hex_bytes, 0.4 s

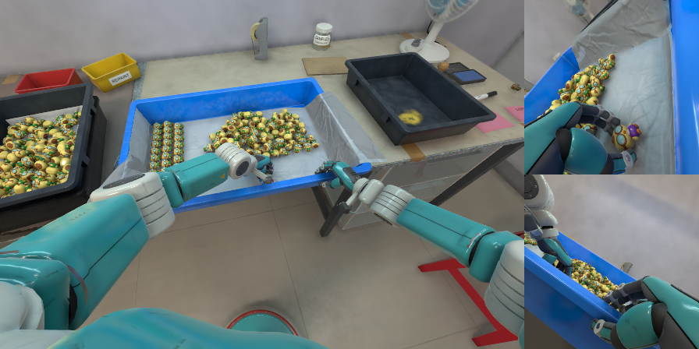R 137 424 294, -56 76 33, -19 -50 84, 13, tips 10 18 82, 14 42 83, 2 41 82, -8 40 80, -19 40 72. L 11 486 340, 20 98 -7, -46 3 -89, 23, tips 10 -12 82, 16 -49 82, 4 -42 83, -7 -27 43, -14 -26 40. Head 15 54. Camera 1267, 0 81 58, 100 0 0

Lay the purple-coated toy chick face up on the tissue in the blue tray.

800800800800800800FDC8008008008008008008008008008008008008008008008227FA766800800800EB48007B67FA7F68367F78018187EA7FC8017DB8038007E7800800
